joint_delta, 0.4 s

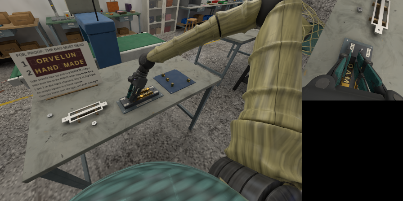R joints 133 40 38 117 -36 -42 -66, 630 -95 64, -10 48 -87, 98 21 0, 19. Torso joints 512. Base. Camera 125 -29 542, 65 -25 -72, -36 -93 0

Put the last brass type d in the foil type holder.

R500501500501500501499510 B500500500
